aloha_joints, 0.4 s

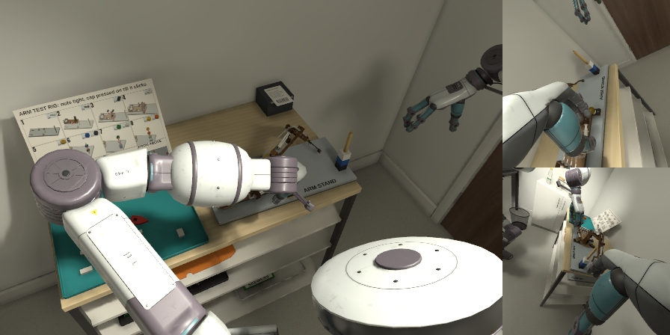R joints -22 127 52 65 149 -82 -83, 805 -449 222, 0 1 -100, 9 100 1, 119, tips 21 -14 152, 30 130 154, 6 130 155. L joints 152 43 -111 131 62 -62 56, 642 50 134, 17 19 -97, -80 60 -2, 42, tips 21 -27 153, 33 -89 155, 9 -89 154. Torso joints 292. Base. Camera -36 240 1015, 66 -9 -75, -10 -99 4
[2.651, 0.759, -1.941, 2.291, 1.074, -1.088, 0.980, 0.35, 0.021, -0.027, 0.153, 0.033, -0.089, 0.155, 0.009, -0.089, 0.154, -0.386, 2.221, 0.902, 1.132, 2.602, -1.432, -1.450, 1.00, 0.021, -0.014, 0.152, 0.030, 0.130, 0.154, 0.006, 0.130, 0.155, 0.292, 0.000, 0.000, 0.000]

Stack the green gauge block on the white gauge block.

[2.611, 0.998, -1.906, 2.377, 1.077, -1.184, 0.984, 0.35, 0.021, -0.026, 0.153, 0.033, -0.089, 0.154, 0.009, -0.089, 0.154, -0.385, 2.220, 0.901, 1.132, 2.602, -1.433, -1.449, 1.00, 0.021, -0.014, 0.152, 0.030, 0.130, 0.154, 0.006, 0.130, 0.155, 0.291, 0.000, 0.000, 0.000]
